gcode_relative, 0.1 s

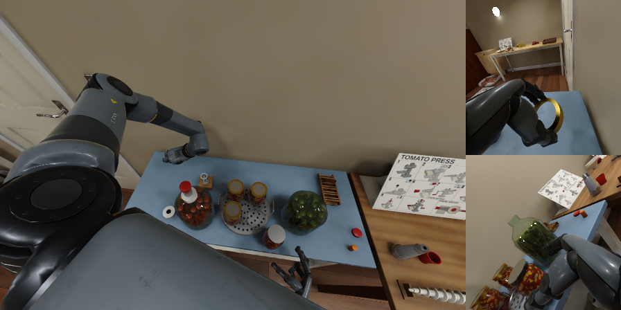R 264 -123 103, 61 77 -16, 77 -63 -11, 96, tips 17 -11 122, 29 103 125, 6 105 125, -13 40 67. L 453 492 156, 26 34 -90, 68 -73 -8, 65, tips 16 -7 124, 27 -88 125, 6 -89 125, -13 -42 57. Base. Head 25 53. Camera 117 32 833, 55 25 -80, 42 -91 0

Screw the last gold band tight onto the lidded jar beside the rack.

T1 G91 G1 X-0.1 Y2.2 Z-1.9 A-1.7 B-0.7 C0.8 S96.0
T2 G91 G1 X4.5 Y-26.3 Z3.7 A1.7 B-2.7 C4.0 S50.3
